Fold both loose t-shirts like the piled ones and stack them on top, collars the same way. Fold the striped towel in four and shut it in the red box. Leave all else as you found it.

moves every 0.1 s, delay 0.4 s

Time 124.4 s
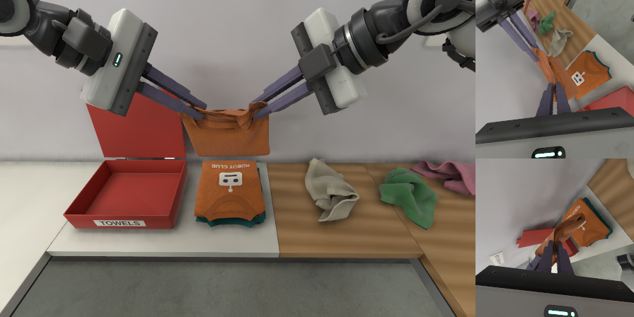C540 R507548342439568540535569437010e609533283 L481549342561568541465569437009e387545282 E500540

R498513519 L497512519
R498516523 L497515524500500500500
R498515523 L497514524500500500500
R498514523 L497514523500500500500
R498515522500501499500 L497515522
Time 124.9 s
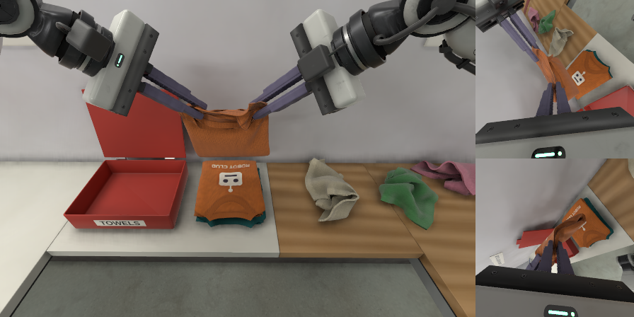C540 R507549344439568541535569437010e609534283 L481550344561568541465569437009e387545283 E500540

R499516516501501499500 L498515516501500500500
R500516509502500500500 L499516510
R501516505502500500500 L499516506502500500500
R501517505502500500500 L499516506
R500517506 L499517506502499500500
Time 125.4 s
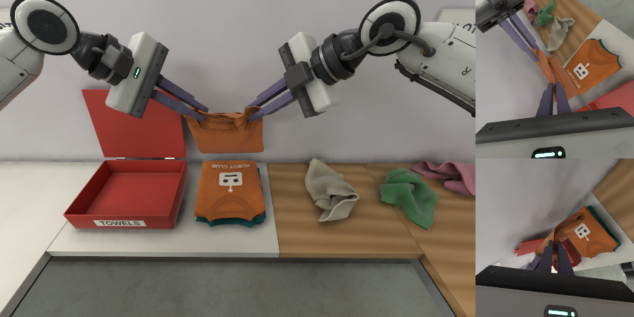C540 R506559358439568540535569437010e603539288 L480559358561568540464569437009e391550285 E500540

R501516505502500500500 L500516505502499500500
R500514499503500500500 L500514498503500500500
R500512492504500499500 L500512490504500500500
R500511488505500499500 L499510487504499500500
R501510488505500500500 L499510487504500500500
